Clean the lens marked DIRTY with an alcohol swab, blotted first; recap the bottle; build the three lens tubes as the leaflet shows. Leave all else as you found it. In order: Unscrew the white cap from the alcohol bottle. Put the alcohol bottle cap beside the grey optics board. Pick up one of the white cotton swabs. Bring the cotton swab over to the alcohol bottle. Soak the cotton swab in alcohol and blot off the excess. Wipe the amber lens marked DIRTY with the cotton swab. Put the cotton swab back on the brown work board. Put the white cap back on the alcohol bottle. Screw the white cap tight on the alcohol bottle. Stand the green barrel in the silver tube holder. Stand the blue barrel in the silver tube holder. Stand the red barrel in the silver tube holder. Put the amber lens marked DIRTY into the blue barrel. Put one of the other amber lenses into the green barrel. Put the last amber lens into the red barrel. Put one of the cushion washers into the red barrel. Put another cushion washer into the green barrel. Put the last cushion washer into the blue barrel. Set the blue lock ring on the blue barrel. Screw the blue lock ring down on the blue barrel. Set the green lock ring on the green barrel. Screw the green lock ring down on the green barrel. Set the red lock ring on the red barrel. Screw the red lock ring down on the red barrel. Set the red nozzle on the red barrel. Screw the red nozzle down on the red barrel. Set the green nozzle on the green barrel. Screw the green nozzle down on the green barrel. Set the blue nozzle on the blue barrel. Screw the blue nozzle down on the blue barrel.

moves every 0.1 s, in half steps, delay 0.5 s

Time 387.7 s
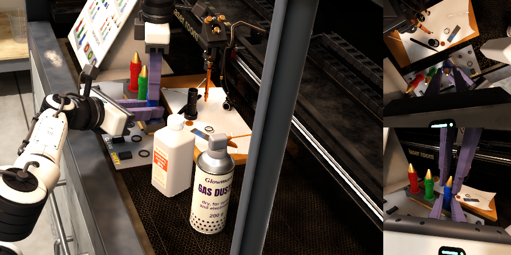C535 R492671510568532566570500428023e446636391 L490659508500600500518500402033e436591561

L500500500500422500500
L500500500500446500482
L500500500500476500500
L500500500
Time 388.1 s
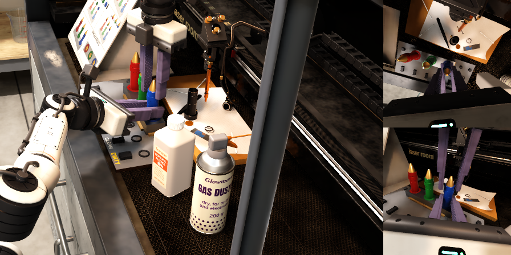C535 R492671510568532566570500428023e446636391 L490659508500600500580500440033e436589560

hold
hold
hold
hold
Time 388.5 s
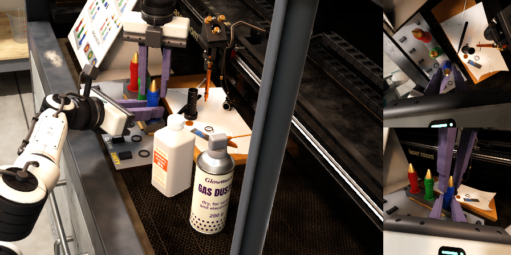C535 R492671510568532566570500428023e446636391 L490659508500600500599500490033e436587560

hold
L500500500500528500500
L500500500500558500500
L500500500500580500500
L500500500500594500500e500502500
L500500500500600500500
